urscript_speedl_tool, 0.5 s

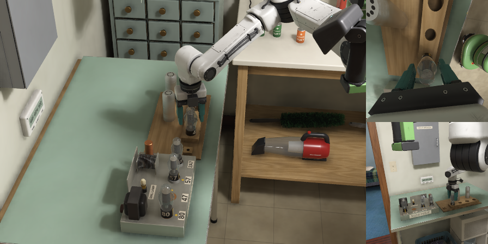R 11 1181 1541, 1 100 0, 98 -1 20, 59. Base. Camera 1270, -1 61 79, 100 1 0

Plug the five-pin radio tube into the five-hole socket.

speedl(in_tool([0.001, -0.001, 0.011, 0.00, 0.00, 0.00]), a=5)
rq_move(202)
set_base([0.000, 0.000, 0.000])
